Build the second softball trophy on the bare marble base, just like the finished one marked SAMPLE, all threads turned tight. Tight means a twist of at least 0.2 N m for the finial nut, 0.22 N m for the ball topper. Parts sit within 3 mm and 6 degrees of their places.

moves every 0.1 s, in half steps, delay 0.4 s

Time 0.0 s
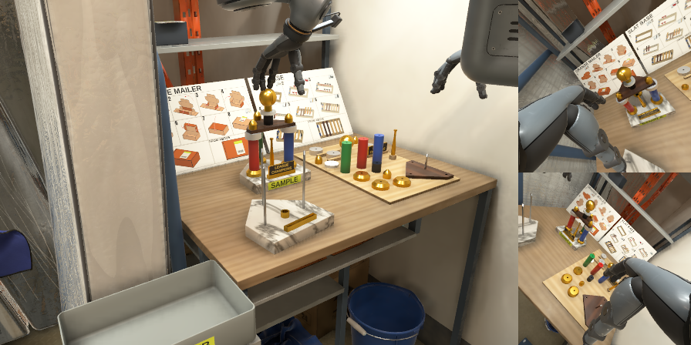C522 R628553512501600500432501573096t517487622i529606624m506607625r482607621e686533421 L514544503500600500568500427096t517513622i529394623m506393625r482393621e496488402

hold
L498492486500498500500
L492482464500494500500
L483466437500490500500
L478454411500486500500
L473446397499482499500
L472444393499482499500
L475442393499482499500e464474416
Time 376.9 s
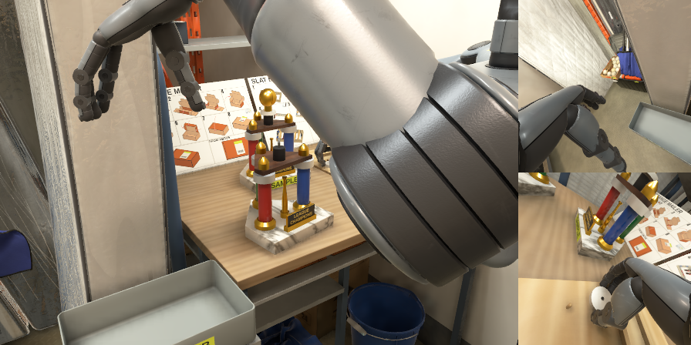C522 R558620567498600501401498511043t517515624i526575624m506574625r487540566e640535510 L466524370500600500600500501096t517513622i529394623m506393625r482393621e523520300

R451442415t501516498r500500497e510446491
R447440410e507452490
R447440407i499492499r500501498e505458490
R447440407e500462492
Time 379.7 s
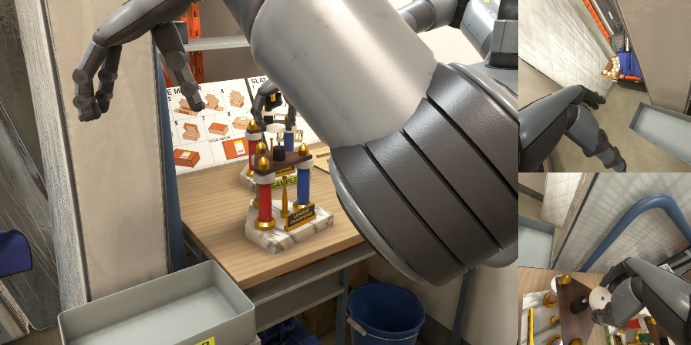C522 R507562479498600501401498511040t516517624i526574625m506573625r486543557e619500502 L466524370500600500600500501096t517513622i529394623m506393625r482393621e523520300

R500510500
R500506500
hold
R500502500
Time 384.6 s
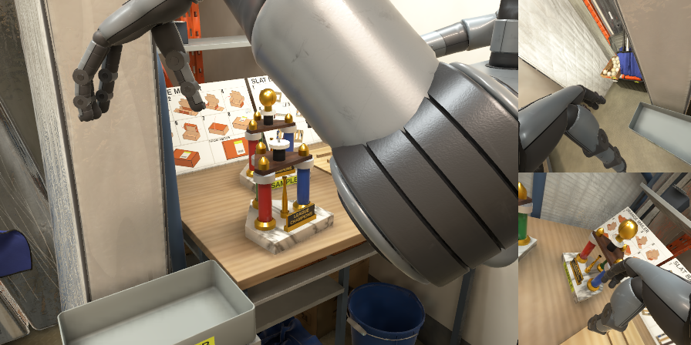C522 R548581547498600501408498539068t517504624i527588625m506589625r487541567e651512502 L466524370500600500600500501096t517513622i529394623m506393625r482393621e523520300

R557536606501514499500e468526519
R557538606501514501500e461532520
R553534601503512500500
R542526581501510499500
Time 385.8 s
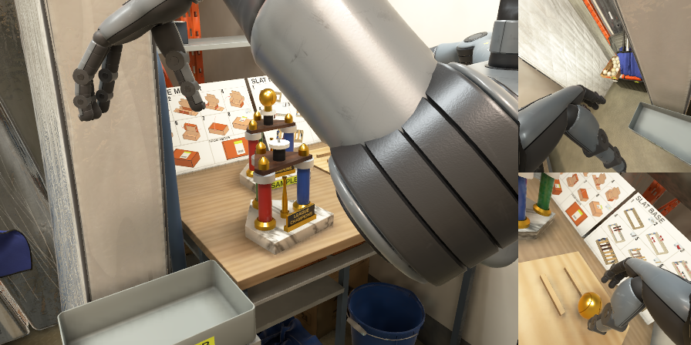C522 R577600600499600502419498559068t517504624i527588625m506589625r487541567e636529510 L466524370500600500600500501096t517513622i529394623m506393625r482393621e523520300

R500530500
R499538499
R500540500
R500538500
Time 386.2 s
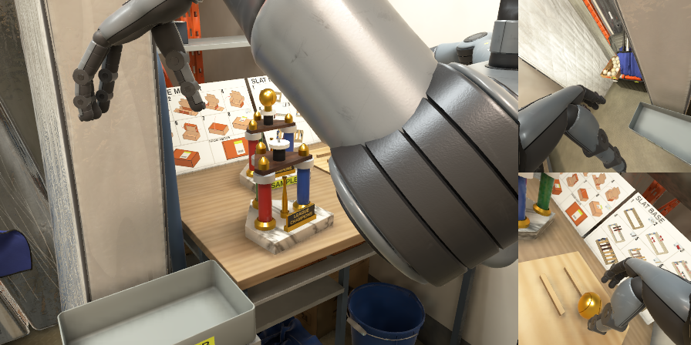C522 R577601601499600502419498559068t517504624i527588625m506589625r487541567e636530510 L466524370500600500600500501096t517513622i529394623m506393625r482393621e523520300

R500532500
R500518500
hold
hold
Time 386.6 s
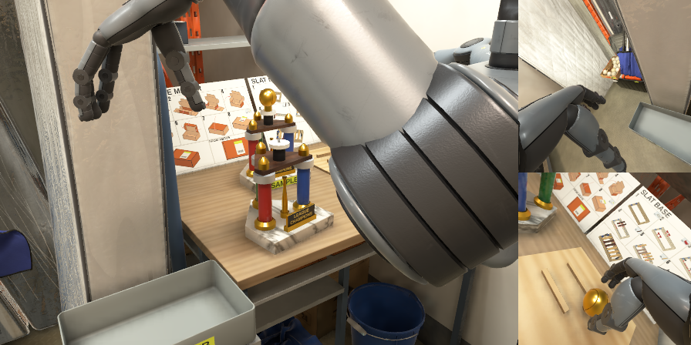C522 R577607600499600502419498559068t517504624i527588625m506589625r487541567e635533511 L466524370500600500600500501096t517513622i529394623m506393625r482393621e523520300

Rt500501500i500497500m500497500
Rt500504500i500495500m500495500
hold
Ri500495500m500495500
Rt500503500i500495500m500495500
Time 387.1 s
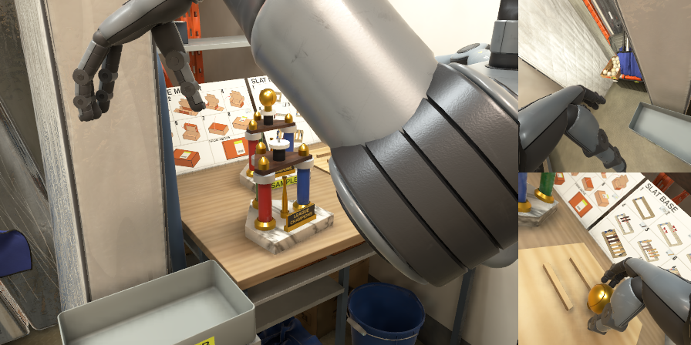C522 R577612600499600502419498559067t517504624i527588625m506589625r487541567e634536511 L466524370500600500600500501096t517513622i529394623m506393625r482393621e523520300

Rt500503500i500495500m500495500
Rt500504500i500495500m500495500
Rt500504500i500495500m500494500
Rt500504500i500495500m500494500
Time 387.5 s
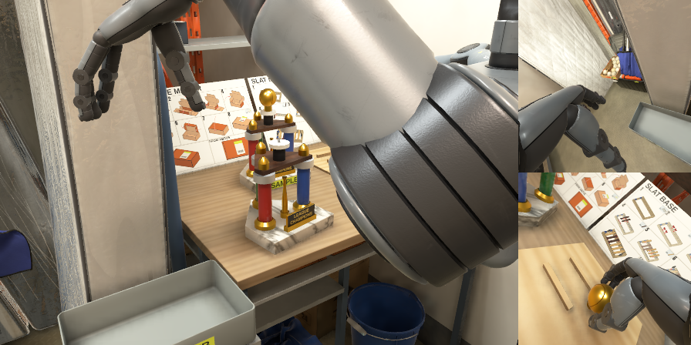C522 R577612601499600502419498559059t517508624i527583625m506584625r487541567e634536511 L466524370500600500600500501096t517513622i529394623m506393625r482393621e523520300

Rt500499500i500499500m500499500
Rt500505500i500498500m500498499r500500499
Rt500511499i500496499m500496498r500500497
R500496500t501515498i500494499m500494498
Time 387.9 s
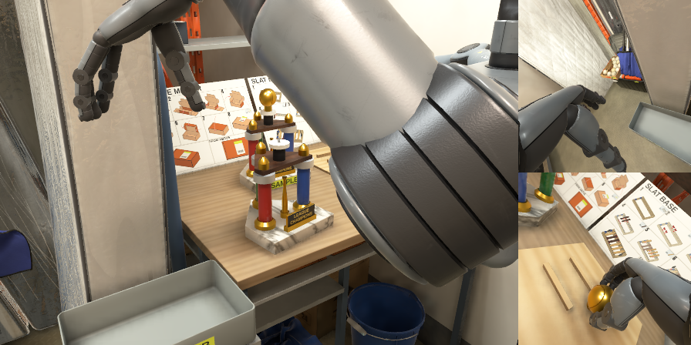C522 R577612601499600502419498559050t517511624i526577625m506577625r487541567e634536511 L466524370500600500600500501096t517513622i529394623m506393625r482393621e523520300

R499476496500498500500r500500497e504482502
R493454487500492500500t501515498i499492499m500493498r500500497e513468496
R479442457500472500500t501514499e526466495
R462442423500452500500r500500497e536470492
R452444403500440500500e534474490
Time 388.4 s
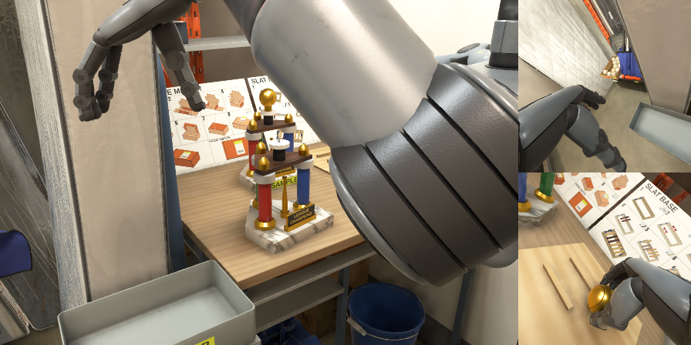C522 R577612601499600502419498559048t517511624i526577625m506576624r487541565e634536511 L466524370500600500600500501096t517513622i529394623m506393625r482393621e523520300

R446448395500434500500m500493499r500500497e524480491
R445450390499430501500e510484496
R445450390497430500500e499486499
R445450390497430500500r500501498e487486501
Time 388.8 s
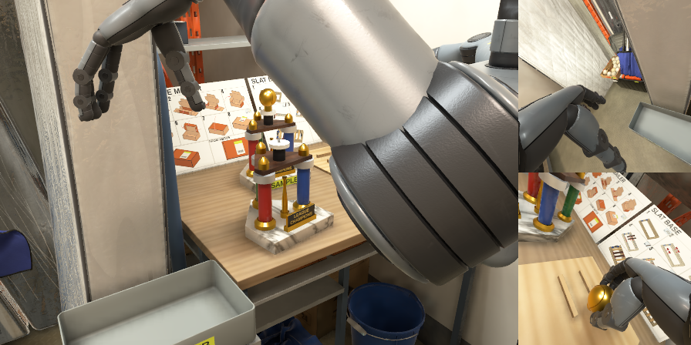C522 R573601592499600502409498542048t517512624i526576625m506575624r487541561e639529510 L466524370500600500600500501096t517513622i529394623m506393625r482393621e523520300

R445450390497430500500
R445450390499430499500
R445450390500430500500r500502499
R442452390499430501500e453492508
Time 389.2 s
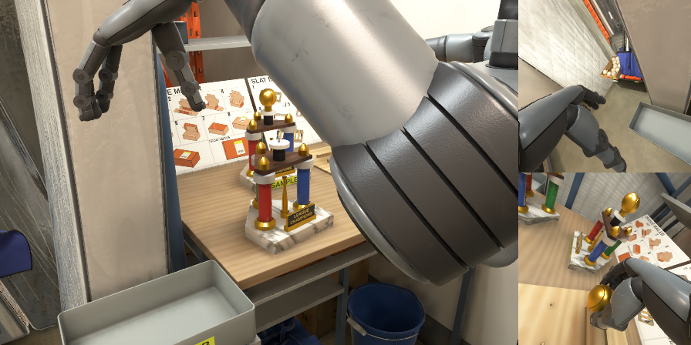C522 R561590569498600502400498493048t517512624i526576625m506575625r487541558e643525508 L466524370500600500600500501096t517513622i529394623m506393625r482393621e523520300

R445452390497430500500e443488506
R445450390499430499500e436488505
R444450389499430499500e428488501
R445452390499432499500e419488498
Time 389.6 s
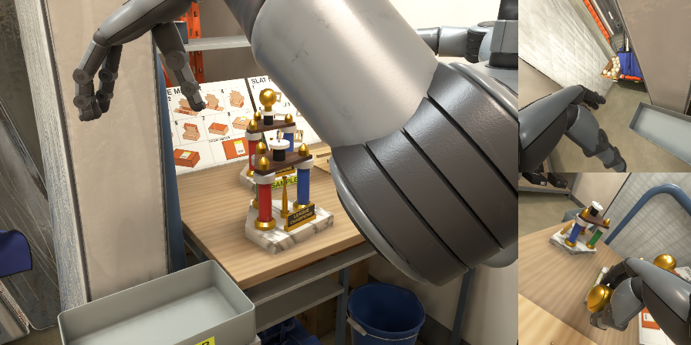C522 R549580545498600501417499445047t517512624i526576625m506575625r487542556e638523509 L466524370500600500600500501096t517513622i529394623m506393625r482393621e523520300

R446452392499432499500e414488492
R445450393499432501500e406488486
R445450393499432501500e402484476
R446452392500432500500
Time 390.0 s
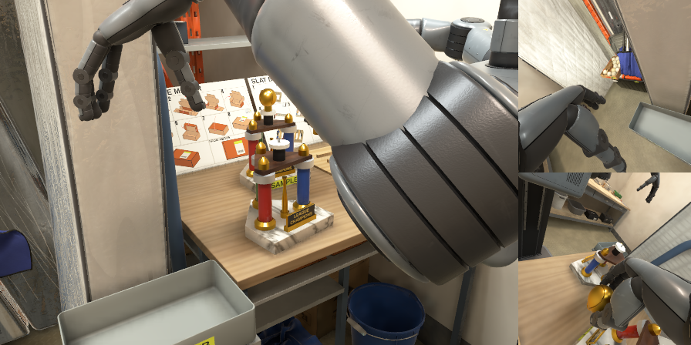C522 R537569521498600499456499410047t517512624i526576625m506575625r486543556e625520510 L466524370500600500600500501096t517513622i529394623m506393625r482393621e523520300

R446452392500434500500
R448456396500436500500e397484445
R454466406500442500500e405484441
R469492436500460500500e439496458
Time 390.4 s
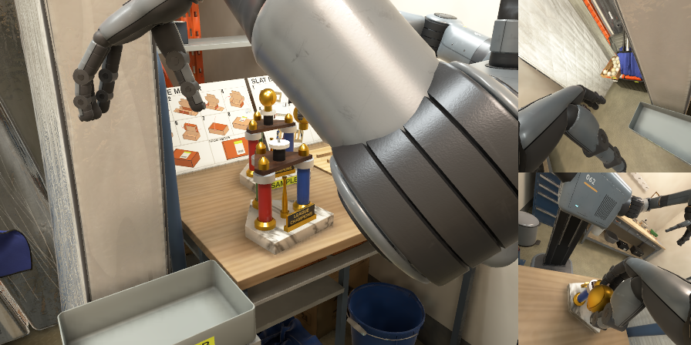C522 R526560501499600498499498400047t517512624i526576625m506575625r486543556e605517507 L466524370500600500600500501096t517513622i529394623m506393625r482393621e523520300

R487518471500482500500e471508483
R497520494500494500500e490508495
hold
hold
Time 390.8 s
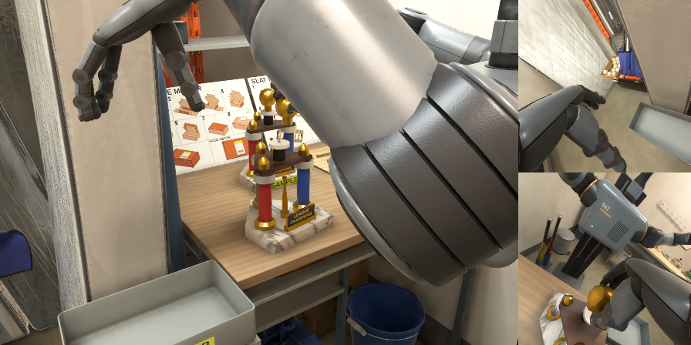C522 R514549475500600498552498414047t517512624i526576625m506575625r486543556e583514496 L466524370500600500600500501096t517513622i529394623m506393625r482393621e523520300

hold
hold
hold
R493512507
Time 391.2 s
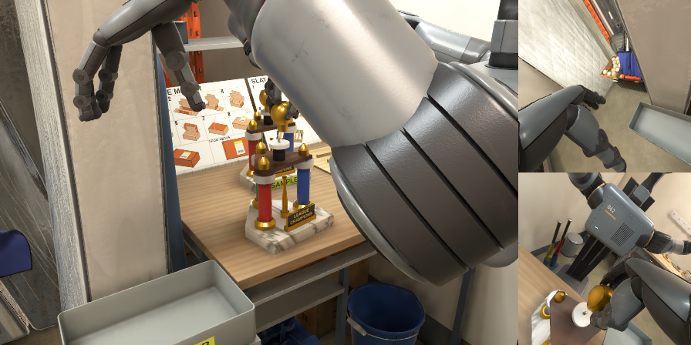C522 R512552472500600498559498419047t517512624i526576625m506575625r486543556e579515493 L466524370500600500600500501096t517513622i529394623m506393625r482393621e523520300

R487524509
R488524508501500499500
R496514504
R500510500
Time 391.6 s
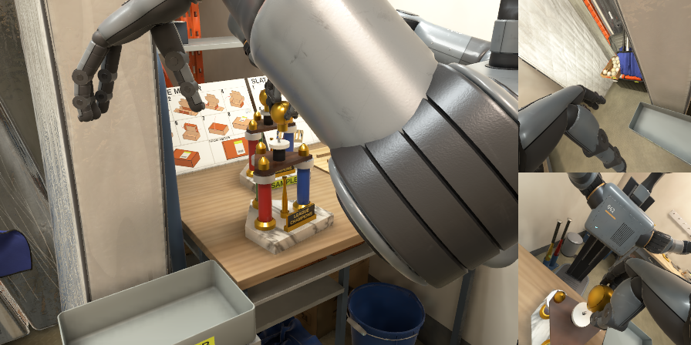C522 R511552472500600498559498419047t517512624i526576625m506575625r486543556e580515493 L466524370500600500600500501096t517513622i529394623m506393625r482393621e523520300

R503510500
hold
hold
hold
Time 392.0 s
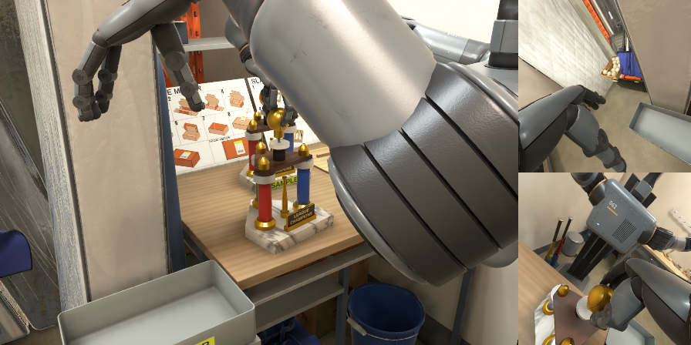C522 R509556473501600499559498419047t517512624i526576625m506575625r486543556e577517492 L466524370500600500600500501096t517513622i529394623m506393625r482393621e523520300

hold
R500504500
R500508500t502512499i500494499m500494499
Rm500495499
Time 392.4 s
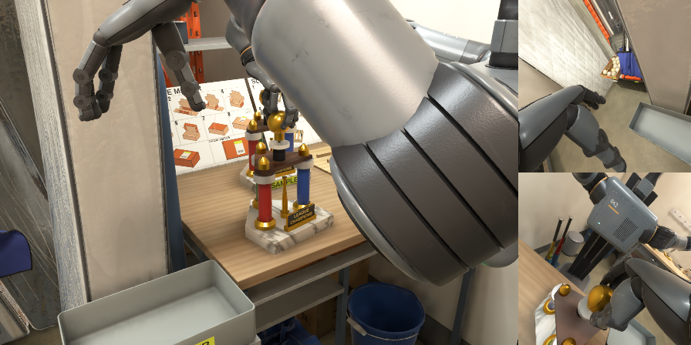C522 R510558473501600499559498419047t517512624i526576625m506575625r486543556e578518493 L466524370500600500600500501096t517513622i529394623m506393625r482393621e523520300

R500502500t502511499i500495499
Rt501510499
hold
Rm500496499
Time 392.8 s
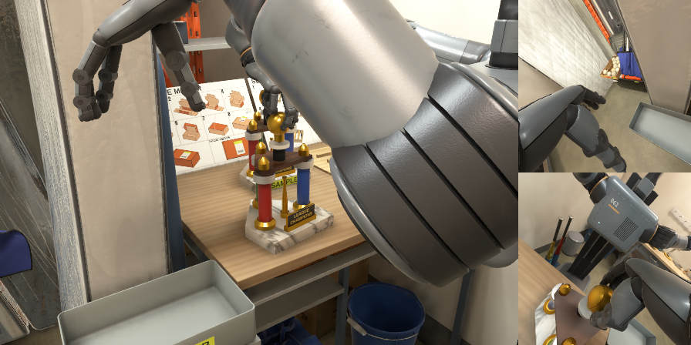C522 R510559473501600499559499419048t517512624i526576625m506575625r486543556e578518493 L466524370500600500600500501096t517513622i529394623m506393625r482393621e523520300

R500502500
R500504500t501510500
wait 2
R500504500500524500500t501510499i500496500
R500502500500550500500e536494527
R501502501499578499500
R500502500499598499500e583484546
R500502500499606501500
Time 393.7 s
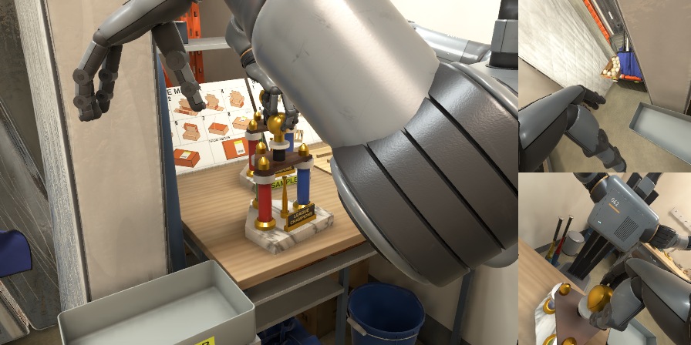C522 R510559473501600499559499419048t517511624i526576624m506575625r486543556e578519493 L466524370500600500600500501096t517513622i529394623m506393625r482393621e523520300

R501502501499606501500e601466532
R500502503500608500500
R500504503500606500500e590446504
R501504501499602501500
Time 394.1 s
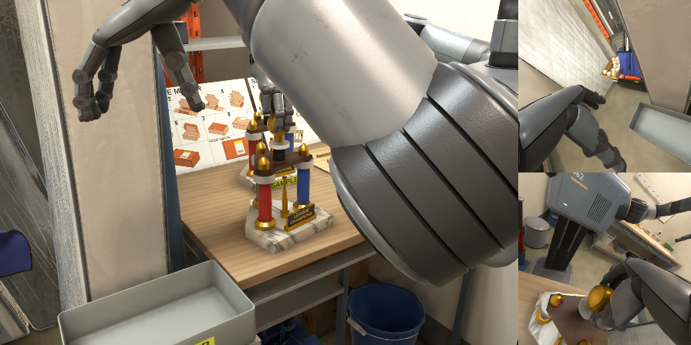C522 R509559473501600499510499400048t517511623i526576625m506575625r486543556e589516500 L466524370500600500600500501096t517513622i529394623m506393625r482393621e523520300

R501502501499596501500
R501502501499588501500e541424465
R500502500500582500500e523414449
R501502499500578500500e507416439
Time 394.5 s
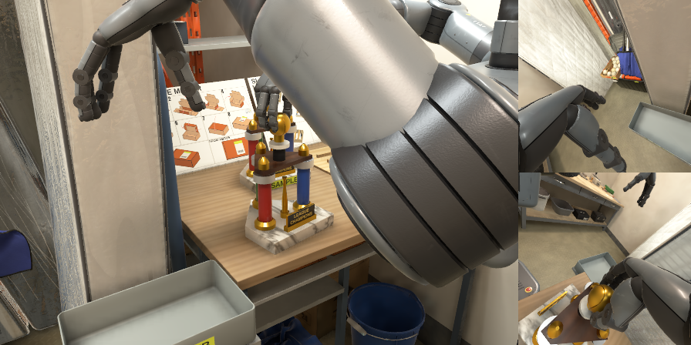C522 R509559474500600499436499423048t517511623i526576625m506576625r486543556e609507504 L466524370500600500600500501096t517513622i529394623m506393625r482393621e523520300

R503502500500576500500
R503502500500576500500
R503502500500578500500
R503502500501590499500e457462453
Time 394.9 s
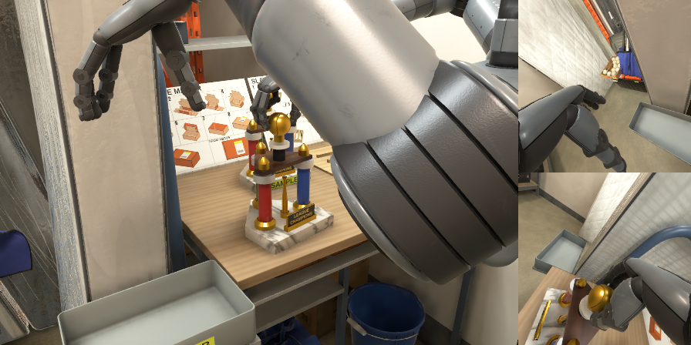C522 R508559474498600499402498479048t517512623i526576625m506576625r486543556e618491497 L466524370500600500600500501096t517513622i529394623m506393625r482393621e523520300

R501502499501602499500
R501502499503608500500e425466430
R501502499503608500500
R501502499501606499500e414490430
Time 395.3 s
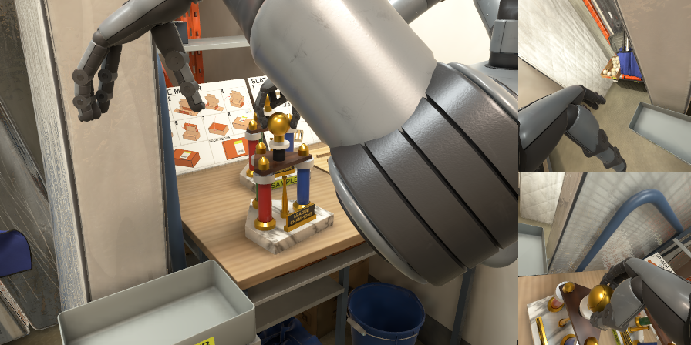C522 R508558474498600498406498535048t517512623i526577625m506576625r486543556e616480487 L466524370500600500600500501096t517513622i529394623m506393625r482393621e523520300

R501502499500602497500
R501502499501584499500
R501502499501562499500e450512467
R501502499500532500500
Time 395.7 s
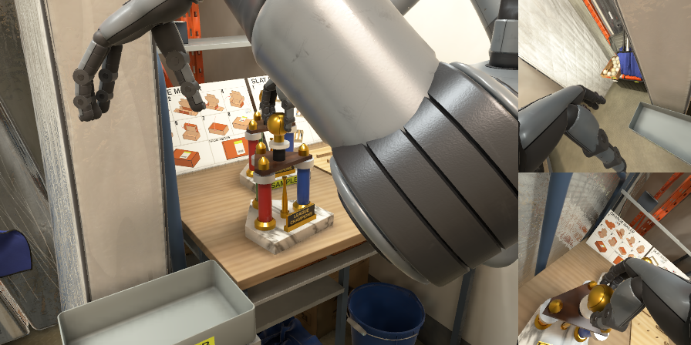C522 R509559474497600500457499590048t517512623i526577625m506576625r486543556e602473474 L466524370500600500600500501096t517513622i529394623m506393625r482393621e523520300

hold
R501502499499502499500
hold
hold
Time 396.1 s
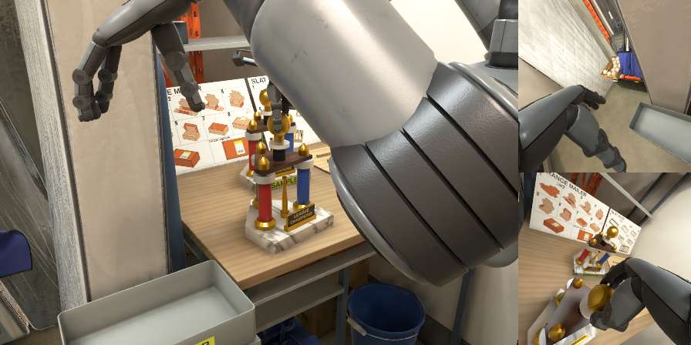C522 R509559474498600501518499598048t517512623i526577625m506576625r486543556e588475464 L466524370500600500600500501096t517513622i529394623m506393625r482393621e523520300

R499498499499498499500t501506500i500496499m500496499
R497496497497494497500t500502500i500499500m500499500
R497496497499488499500t500499500i500501500m500501500
R497496497500478500500t500498500i500501500m500501500
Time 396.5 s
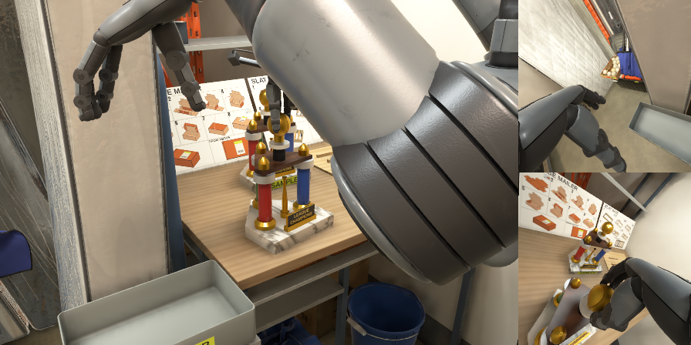C522 R509559474498600501522500597048t517512623i526577625m506576625r486543556e587475464 L466524370500600500600500501096t517513622i529394623m506393625r482393621e523520300

R499496499500464500500t500498500i500502500m500502500
R499498499499448501500t500497500i500502500m500502500
R500500500499426501500t500495500i501506500m500507500r500499502e558490536
R501500501500408500500t500498500m500507499r500499505
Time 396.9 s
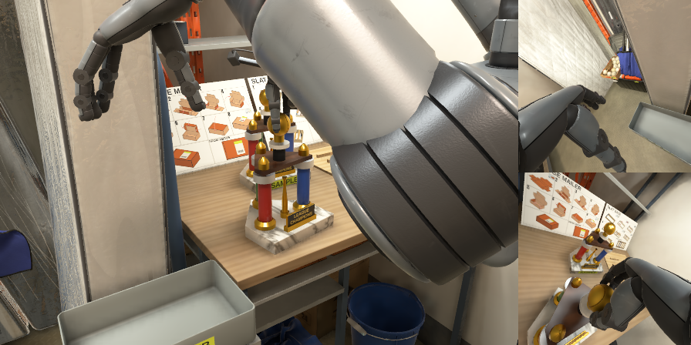C522 R509559474500600500519500598049t518512623i526578625m506577625r486543556e587475464 L466524370500600500600500501096t517513622i529394623m506393625r482393621e523520300

R503500500500400500500t499500500i500503500r500499506e580508560
R503500500499398501500m500501500r500499505
R501500501499398501500r500499505e575530567
R503502503499400501500r500499504
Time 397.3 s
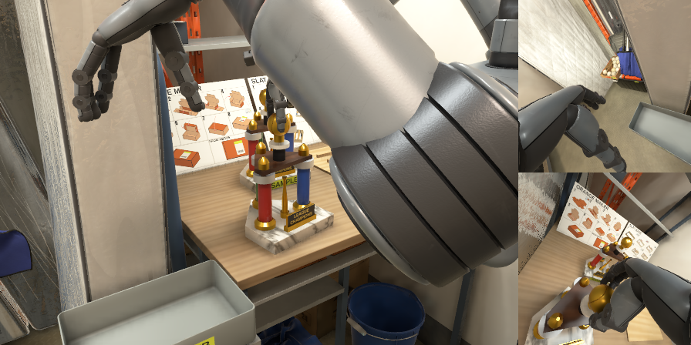C522 R508558473500600500479500598057t518508623i527582625m506581625r486543556e596473470 L466524370500600500600500501096t517513622i529394623m506393625r482393621e523520300

R501500501499408501500r500499503
R501500501499416501500r500499502
R499500501499420501500e518560552
R499500501500418500500e504590567
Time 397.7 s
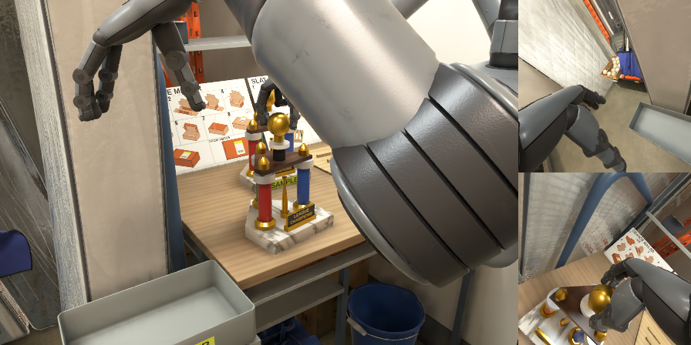C522 R509558473500600500417500556061t517508623i527585625m506586625r487541563e612477483 L466524370500600500600500501096t517513622i529394623m506393625r482393621e523520300

R500500503500416500500e492612570
R501500504500412500500e472608556
R501502504500406500500
R500500500500400500500
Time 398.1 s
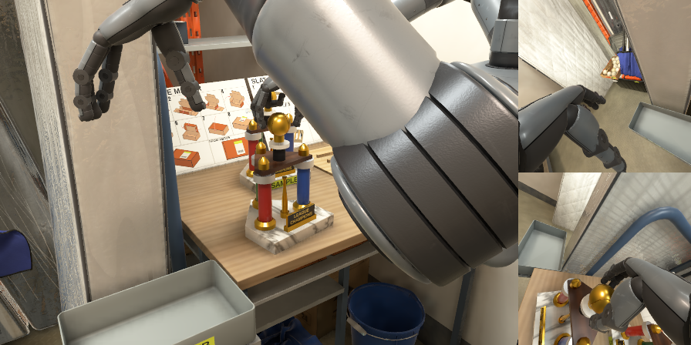C522 R509558473499600500400499495060t517508623i527585625m506585625r487540566e619488494 L466524370500600500600500501096t517513622i529394623m506393625r482393621e523520300

R499500499500396500500e418552500
R499502499501396499500
R500502500501396499500e402530473
R500502500500396497500
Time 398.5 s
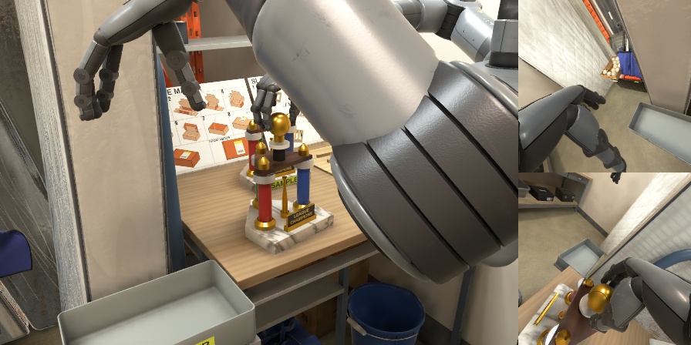C522 R509558475498600500424499435060t517508623i527585625m506585625r487540567e614509506 L466524370500600500600500501096t517513622i529394623m506393625r482393621e523520300

R500500500501398499500e406504451
R500500497501412499500
R500500497503434497500e444494460
R501500499503460497500
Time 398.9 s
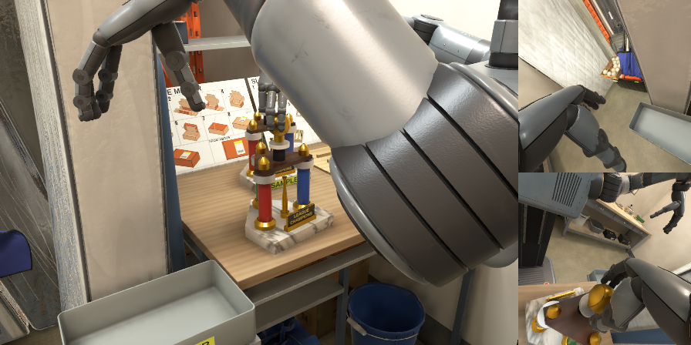C522 R509558475498600499491499400060t517508623i527585625m506585625r487540567e596519504 L466524370500600500600500501096t517513622i529394623m506393625r482393621e523520300

hold
hold
hold
Rt500502500i500499500m500498500
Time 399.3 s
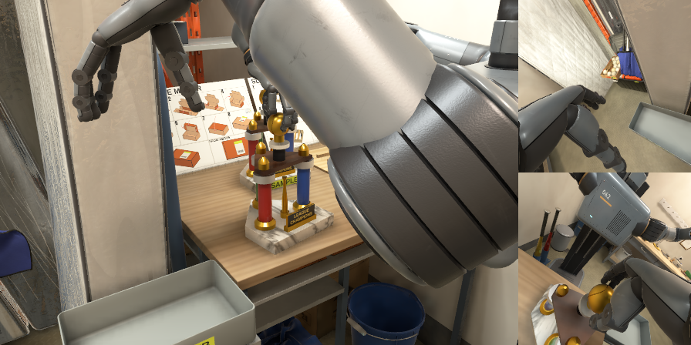C522 R509559474499600497552498415060t517508623i527585625m506585625r487540567e580520495 L466524370500600500600500501096t517513622i529394623m506393625r482393621e523520300

R500500500t500505500i500495500m500495500
Rt500505500m500495500
Rt500505500i500495500m500495500
Rt500504500i500495500m500495500
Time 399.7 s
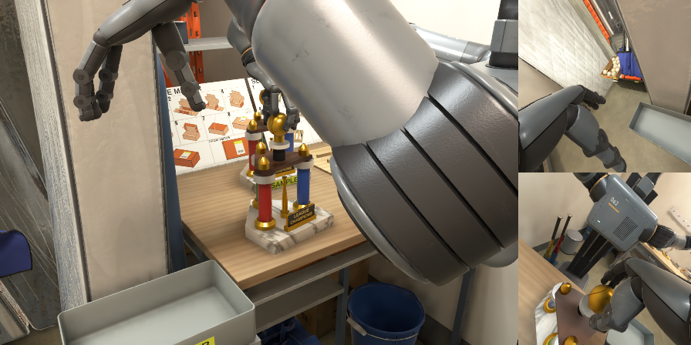C522 R509559474499600498558499418060t517508623i527585625m506585625r487540567e578519494 L466524370500600500600500501096t517513622i529394623m506393625r482393621e523520300

Rt500499500i500495500m500498500
Rt500502500i500499500
Rt501507500i500498500m500497499r500500498
Rt501509500r500500497
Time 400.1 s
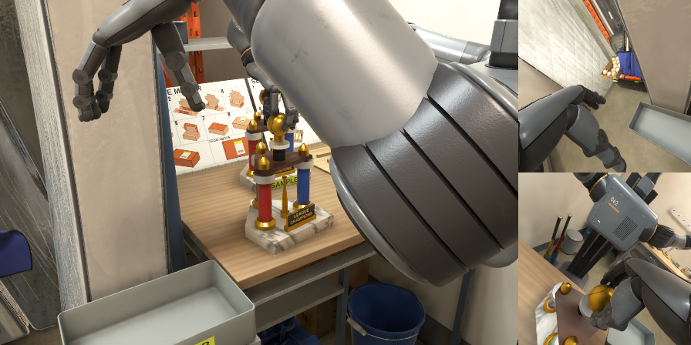C522 R509559474500600498557499418051t517513623i527580625m506580625r487540567e578519494 L466524370500600500600500501096t517513622i529394623m506393625r482393621e523520300

R500500500501518501500t501509499i500496499m500495499
R500500500503542500500i500495499r500500497
R501500501500570500500t500508499r500500497e555492536
R501500501500592500500
R501500501500604500500r500500497e595480543
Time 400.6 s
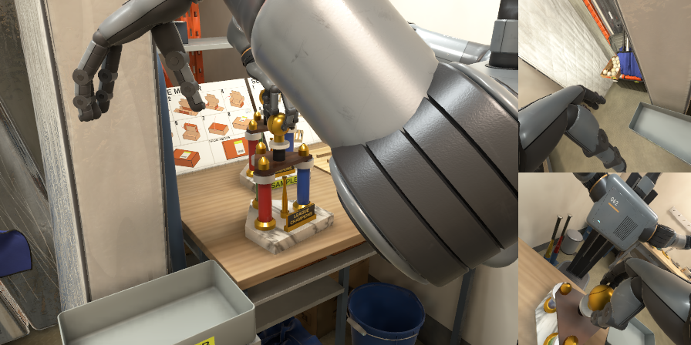C522 R509559474500600499556499417049t517514624i526579625m506579625r487540564e578519494 L466524370500600500600500501096t517513622i529394623m506393625r482393621e523520300

R501500501499606501500
R501500501500606503500e600464522
R501500501501606501500r500501498
R500500503500602500500e578440493
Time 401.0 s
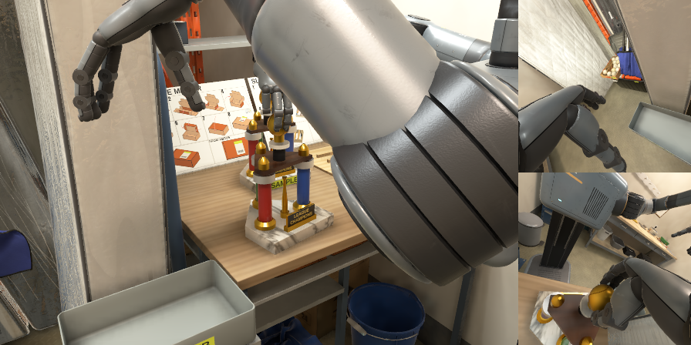C522 R509559474500600500503500400048t517514623i526579625m506579625r487540561e589518501 L466524370500600500600500501096t517513622i529394623m506393625r482393621e523520300

R500500503499596501500
R499500501500590503500r500501499e545428469
R501500501501586501500
R501500501501584501500e512432459
